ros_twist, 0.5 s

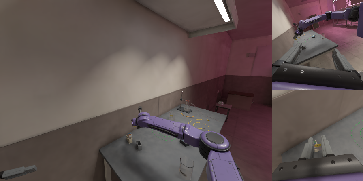R 685 -508 1058, 77 -29 -57, -35 -94 0, 24. L 516 58 1125, -25 -97 -7, -86 26 -43, 94. Base. Camera 122 -59 1487, 76 -61 -22, -63 -78 0

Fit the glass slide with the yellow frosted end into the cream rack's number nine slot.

right_twist: {linear: {x: 0.125, y: 0.020, z: -0.092}, angular: {x: 0.01, y: -0.01, z: 0.26}}
right_gripper: {position: 0.022}
left_twist: {linear: {x: 0.000, y: 0.000, z: 0.000}, angular: {x: 0.00, y: 0.00, z: 0.00}}
left_gripper: {position: 0.094}
cmd_vel: {linear: {x: 0.000, y: 0.000}, angular: {z: 0.000}}
